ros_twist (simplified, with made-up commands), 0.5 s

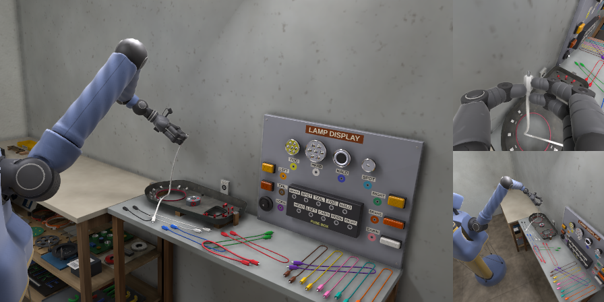R 676 -783 323, -7 -81 -59, -99 14 -8, 4, tips 0 -15 159, 15 13 160, -15 12 160. Base. Camera -1272 -596 832, 94 -19 -28, -19 -98 4

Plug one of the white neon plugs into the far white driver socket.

twist: {linear: {x: 0.000, y: 0.000, z: 0.000}, angular: {x: 0.00, y: 0.00, z: 0.00}}
gripper: {position: 0.000}
thumb: {thumb_x: 0.000, thumb_y: 0.000, thumb_z: 0.000}
index: {index_x: 0.000, index_y: 0.000, index_z: 0.000}
middle: {middle_x: 0.000, middle_y: 0.000, middle_z: 0.000}
cmd_vel: {linear: {x: 0.000, y: 0.000}, angular: {z: 0.000}}
